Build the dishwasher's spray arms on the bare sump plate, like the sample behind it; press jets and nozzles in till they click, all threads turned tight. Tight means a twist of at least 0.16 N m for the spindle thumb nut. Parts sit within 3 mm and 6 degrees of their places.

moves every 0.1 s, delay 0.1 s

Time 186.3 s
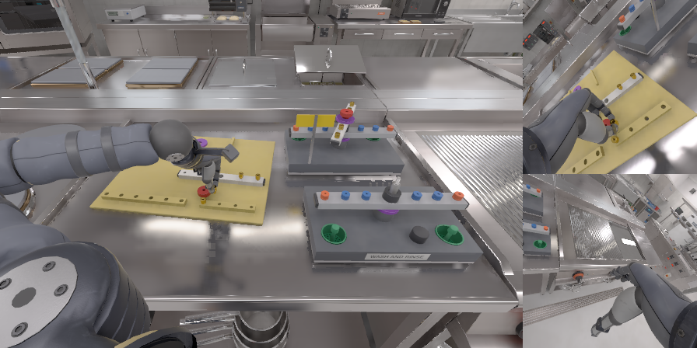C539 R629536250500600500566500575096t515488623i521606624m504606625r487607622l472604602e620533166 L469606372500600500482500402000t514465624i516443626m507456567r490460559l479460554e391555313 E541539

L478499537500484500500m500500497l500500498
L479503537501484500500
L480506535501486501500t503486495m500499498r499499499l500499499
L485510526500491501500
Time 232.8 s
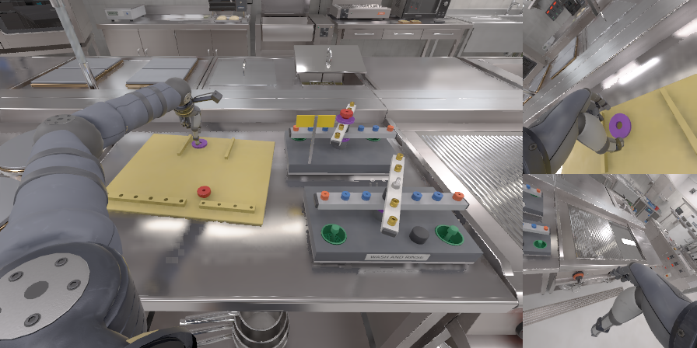C539 R630536250500600500566500575096t515488623i521606624m504606625r487607622l472604602e620533165 L447612441500600500511500401041t515492624i515415626m506456574r490459566l479460560e420557341 E541539

L501517498t500495500e501499501
L501515499500499500500i500504500e502503501
L500510499t500496500i500505500
L500504500t500497500i500505500
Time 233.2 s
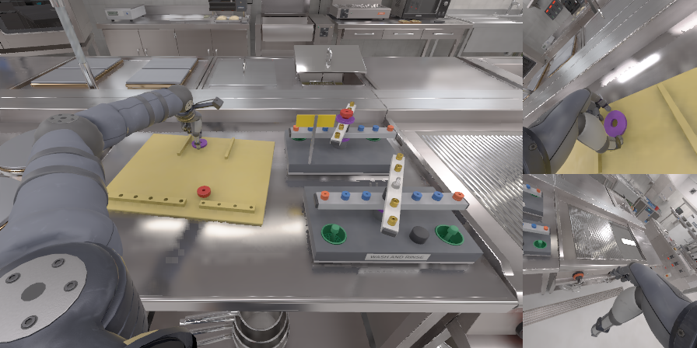C539 R629536250500600500566500575096t515488623i521606624m504606625r487607622l472604602e620533165 L447617440500600500511500401035t515488624i515419626m506456574r490459566l479460560e421557341 E541539

Lt500496500i500505500
Lt500496500i500505500
Li500505500
L499502500t500495500i501505500
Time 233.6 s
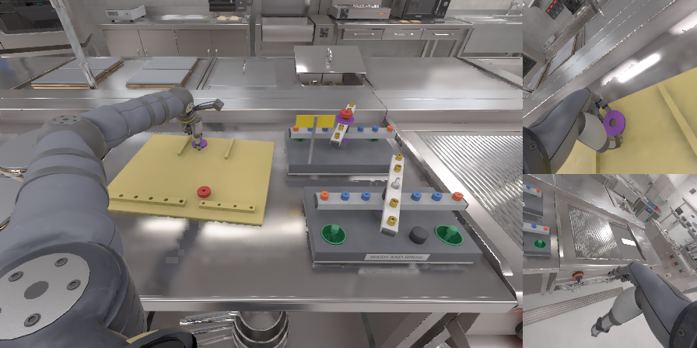C539 R629536250500600500566500575096t515488623i521606624m504606625r487607622l472604602e620533165 L447618441501600501511501401032t515486625i514421626m506456574r490459566l479460560e421557342 E541539

Lt501500500i501506500
L499501499t500497499i501505499
L500500499t500495499i501506499m500500497r500500498l500500498
L500498500i501506499r500500497
L500493500t500495500m500500497l500500497
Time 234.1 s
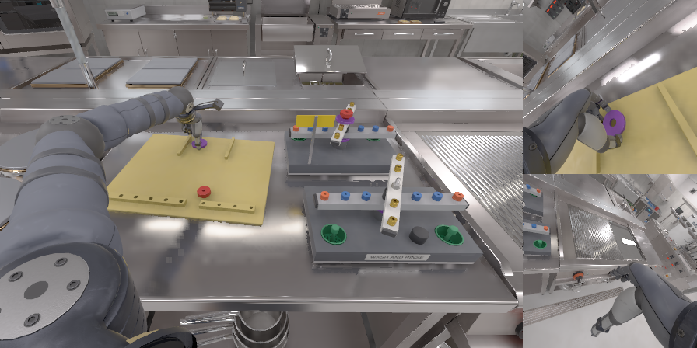C539 R630536250500600500566500575096t515488623i521606624m504606625r487607622l472604602e620533165 L447618440500600500511500401031t515485624i515422625m506456574r490459565l479460559e421557341 E541539

L501481499500502500500m500500497r500500497
L503470497500505500500m500500497r500500497l500500498
L509461493500508500500m500500497l500499498
L516455488500510500500
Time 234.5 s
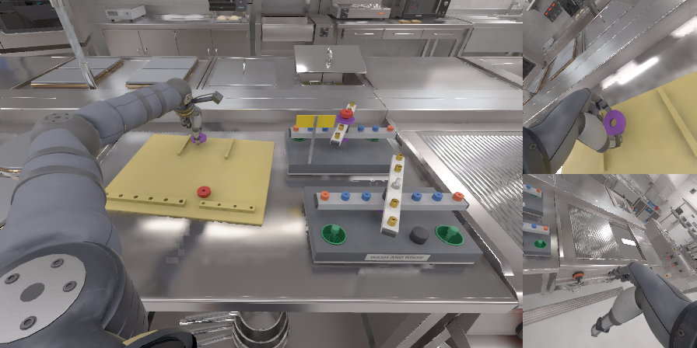C539 R630536250500600500566500575096t515488623i521606624m504606625r487607622l472604602e620533165 L448610440500600500508500400031t515485624i515423625m506456569r490459561l479460556e419556340 E541539

L524456483500512500500
L530462479499513500500
L534467476499514500500
L536471474500514500500
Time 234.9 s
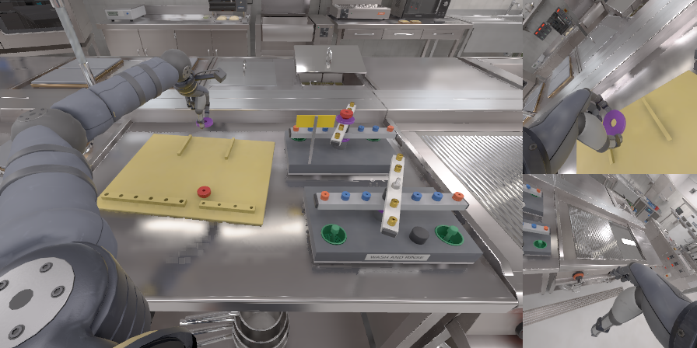C539 R630536250500600500566500575096t515488623i521606624m504606625r487607622l472604602e620533165 L458592433500600500490500400031t515485624i515423625m506456568r490459560l478459555e416552338 E541539

L537476472500514500500
L539479472499514500500
L541481471499515500500
L542483471500515499500e505493502
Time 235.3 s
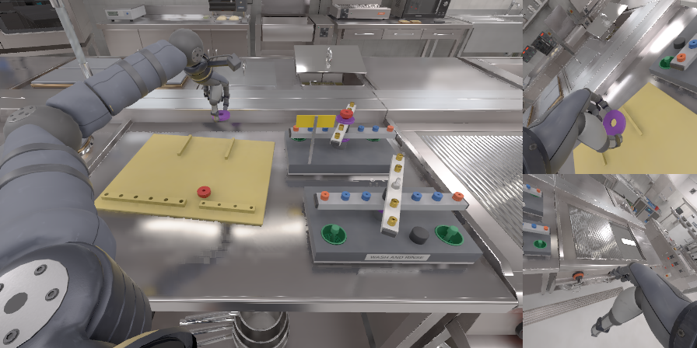C539 R630536250500600500566500575096t515488623i521606624m504606625r487607622l472604602e620533165 L474581420500600500469500405031t515485624i515423625m506456568r490459560l478459555e416551338 E541539

L541486470500515499500
L541487470499515500500
L542488470499515500500
L543490470500515500500
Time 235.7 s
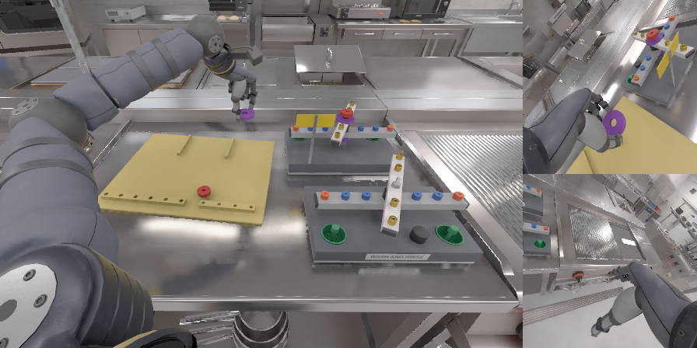C539 R630536250500600500566500575096t515488623i521606624m504606625r487607622l472604602e620533165 L495573405500600500445500416031t515485624i515423625m506456568r490459560l478459555e420548341 E541539

L543492470500516500500
L543493469499516500500
L543494469499515499500t501494500i500505500r500499499e518492508
L542495469500515499500
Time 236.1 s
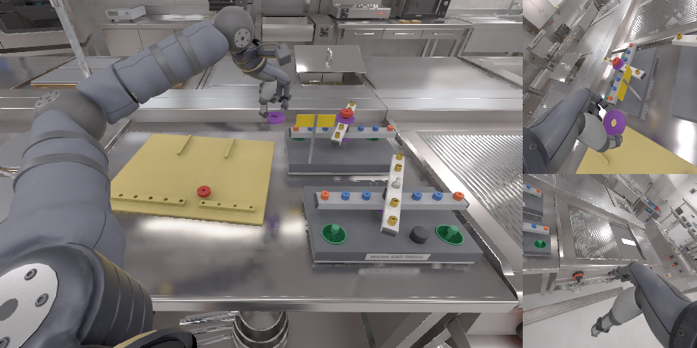C539 R629536250500600500566500575096t515488623i521606624m504606625r487607622l472604602e620533165 L514569392500600500427500432031t515485624i515423625m506456568r490459560l478459555e428546344 E541539

L542495469500515500500
L543497469499515500500
L543499470500514500500
L543500469500514499500
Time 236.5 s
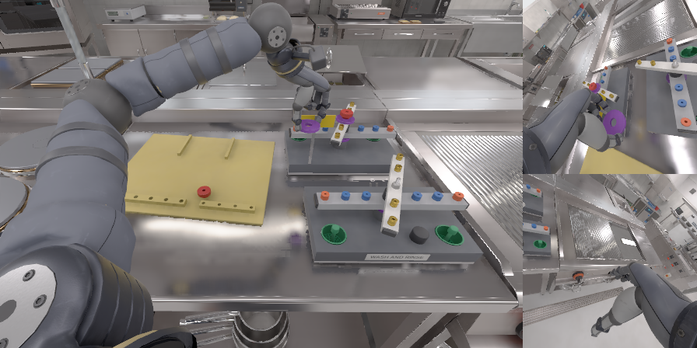C539 R630536250500600500566500575096t515488623i521606624m504606625r487607622l472604602e620533165 L531568379500600500415500448030t516485625i515422626m506456568r490459560l478459555e436544348 E541539

L543500469500514499500e530494506
L543502469500514500500
L543504469500513500500
L542506470500513499500
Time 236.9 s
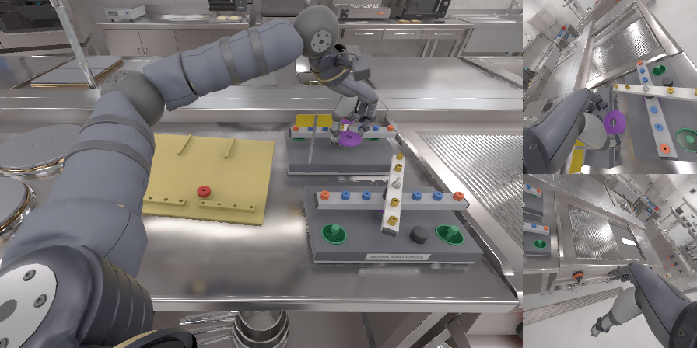C539 R630536250500600500566500575096t515488623i521606624m504606625r487607622l472604602e620533165 L550568365500600500405500468030t516485625i515422626m506456568r490459560l478459555e451542350 E541539

L541510470500512499500
L538514472500511500500
L527518480500507500500e523505500
L515520489500503499500e511505500
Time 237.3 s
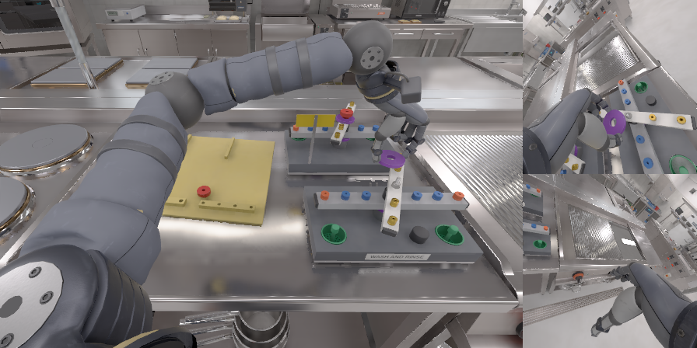C539 R629536250500600500566500575096t515488623i521606624m504606625r487607622l472604602e620533165 L568573352500600500401500486030t516485625i515422626m506456568r490459560l478459555e467544351 E541539

L505513496
hold
hold
L500500500
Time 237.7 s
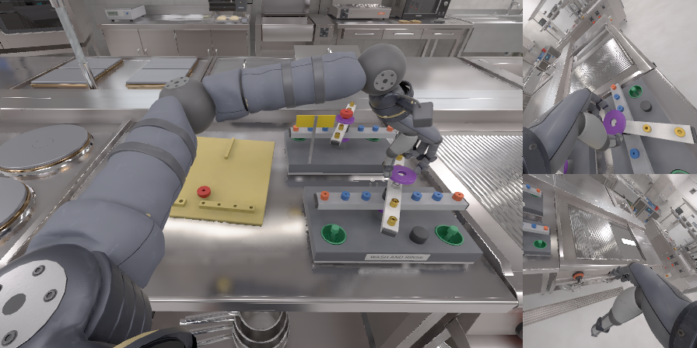C539 R630536250500600500566500575096t515488623i521606624m504606625r487607622l472604602e620533165 L572578349500600500401500489030t516485625i515422626m506456568r490459560l478459555e470545351 E541539

hold
hold
L499500499502500500500
L498502498504500499500
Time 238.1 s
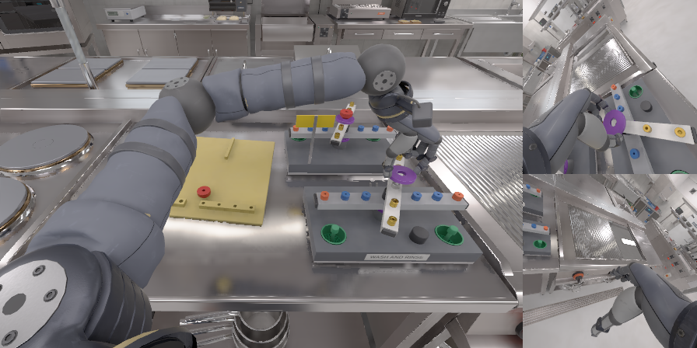C539 R629536250500600500566500575096t515488623i521606624m504606625r487607622l472604602e620533165 L572578349500600500401500489030t516485625i515422626m506456568r490459560l478459555e469545351 E541539

L498504498
L499508499
L500511500
L500514500t499495499
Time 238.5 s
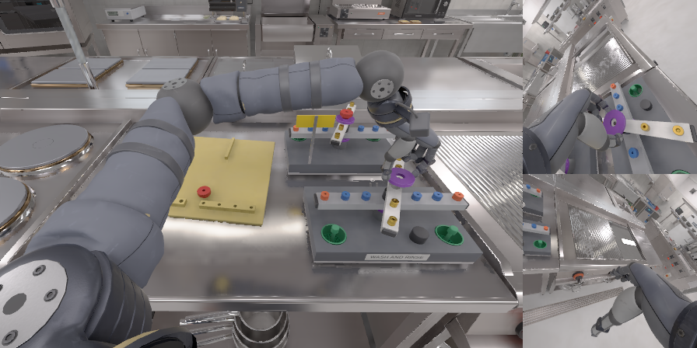C539 R629536250500600500566500575096t515488623i521606624m504606625r487607622l472604602e620533165 L572581349501600504401502489030t516485625i515422626m506456568r490459560l478459555e468547352 E541539

L500512500
L500509500
hold
hold
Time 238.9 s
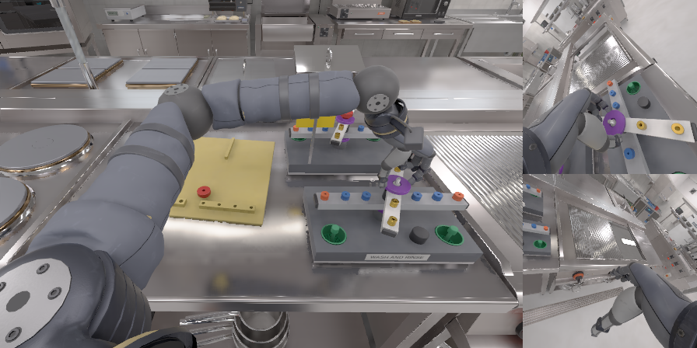C539 R630536250500600500566500575096t515488623i521606624m504606625r487607622l472604602e620533165 L572586349501600504401502489030t515485624i515423626m506456568r490459560l478459555e468549352 E541539

hold
L500501500
hold
L500502500
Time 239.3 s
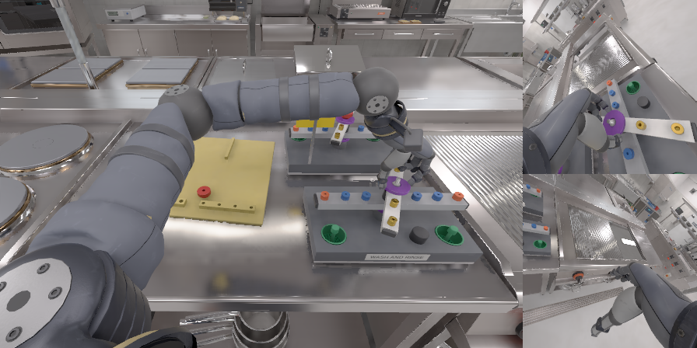C539 R629536250500600500566500575096t515488623i521606624m504606625r487607622l472604602e620533165 L572586349501600504401502489030t515485624i515423626m506456568r490459560l478459555e468549352 E541539

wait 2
L500501500t501496500i500504500
L500500500t500499500i500501500
L500499500t500501500i500499500
L500497500t500502500i500498500
L499489500t500503500i500497500
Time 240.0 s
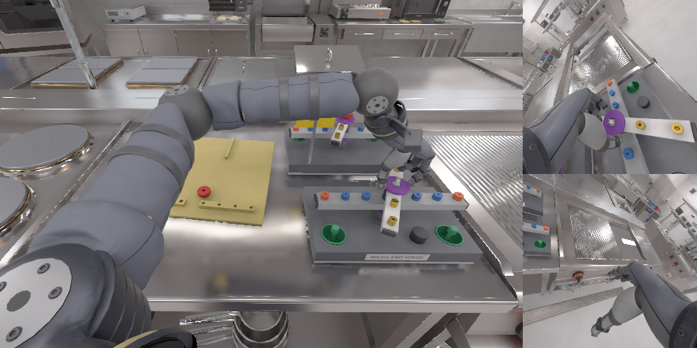C539 R629536250500600500566500575096t515488623i521606624m504606625r487607622l472604602e620533165 L572586349501600504401502489032t515486624i515422626m506456568r490459560l478459555e468549352 E541539

L496481501t500504500i500496500
L480480505500497500500t500505500i500494500m500500503r500500502l500500502
L463485509500493500500t500503500i500496500m500500505r500502503l500502503e465493500
L453494512500491500500m500500505r500502503e455495498
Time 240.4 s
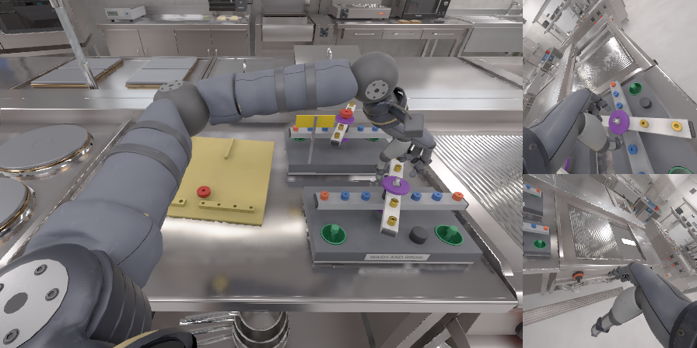C539 R629536250500600500566500575096t515488623i521606624m504606625r487607622l472604602e619533165 L566579351501600504401502485039t514490624i515416626m506456569r490459561l478460556e460546352 E541539

L450502513499491500500r500501503l501501503
L450507512499491501500m500500502
L451509512499490501500r500500502
L451510512499490501500l500500501
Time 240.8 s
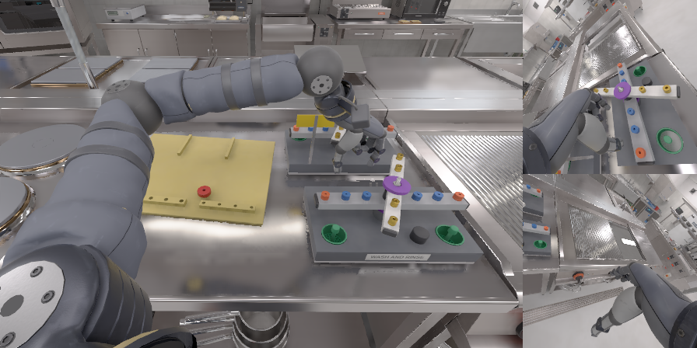C539 R630536250500600500566500575096t515488623i521606624m504606625r487607622l472604602e620533165 L544580356501600503404502471041t515491624i514415626m506457574r491460564l479461559e439548349 E541539

L451511512499489500500r500500501
L451513512499489500500
L452514512499489501500
L452514512500489501500
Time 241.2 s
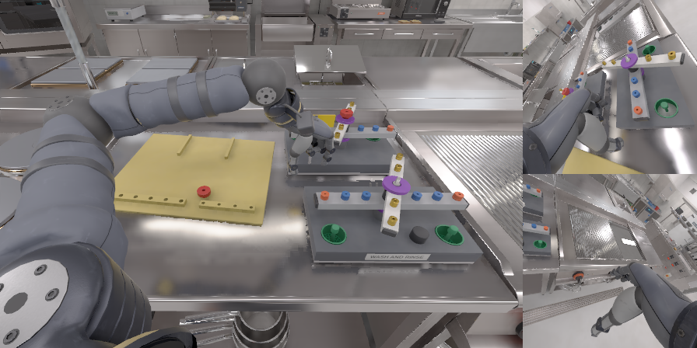C539 R630536250500600500566500575096t515488623i521606624m504606625r487607622l472604602e620533165 L522585361500600502411501455041t515491624i514415626m506457574r491460565l479461560e419551340 E541539

L452514512500490500500
L452515512499490500500
L452516512499489501500
L453517512499489501500
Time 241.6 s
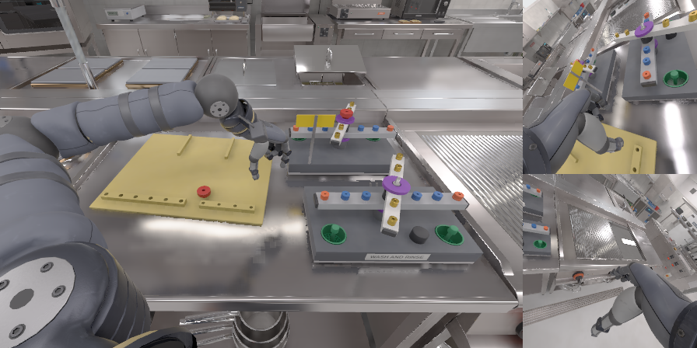C539 R630536250500600500566500575096t515488623i521606624m504606625r487607622l472604602e620533165 L501592367500600501419501441041t515491624i514415626m506457574r491460565l479461560e403553327 E541539

L453517512499490500500
Re500500500 L453517511500490500500e475504468
L453518511500490500500
L455520511500491500500
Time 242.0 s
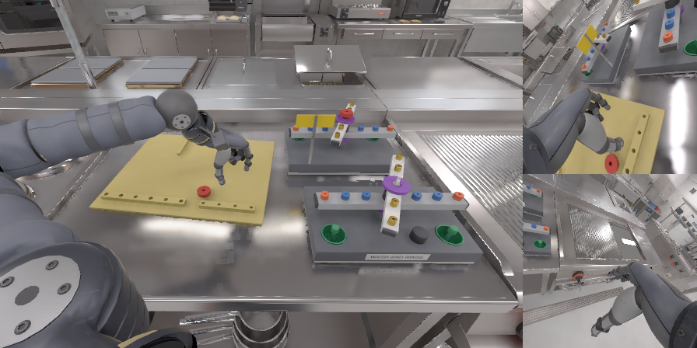C539 R630536250500600500566500575096t515488623i521606624m504606625r487607622l472604602e620533165 L480599372500600500429500429041t515491624i514415626m506457574r491460565l479461560e392555313 E541539

L457522511499492500500
L468521508500495500500
L480518505500497501500
L491510502
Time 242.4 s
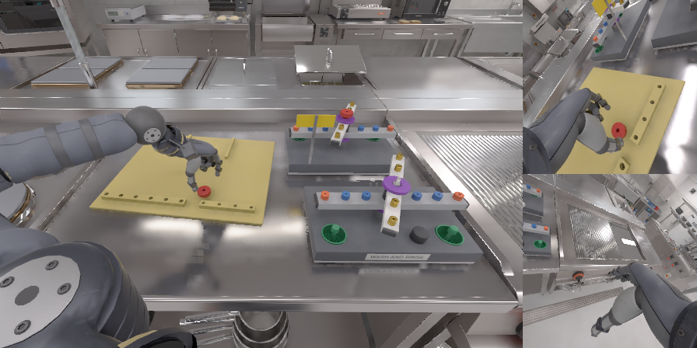C539 R630536250500600500566500575096t515488623i521606624m504606625r487607622l472604602e620533165 L464608376500600500437500423041t515491624i514415626m506457574r491460565l479461560e388554306 E541539

L498503501500500500500
L501500500
hold
hold
hold
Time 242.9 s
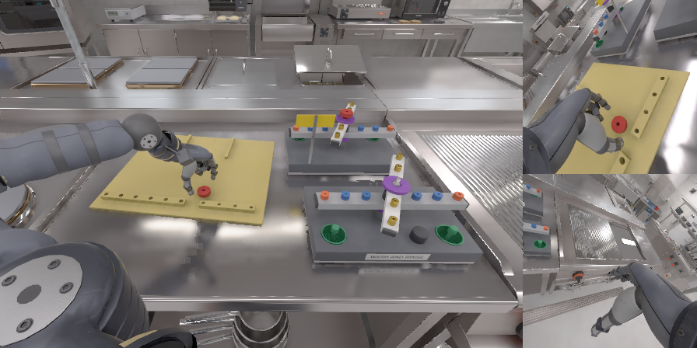C539 R629536250500600500566500575096t515488623i521606624m504606625r487607622l472604602e620533165 L462610377500600500437500422041t515491624i514415626m506457574r491460565l479461560e387554305 E541539

L500499500
L501498500
hold
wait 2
L500508499t500495500i500503500
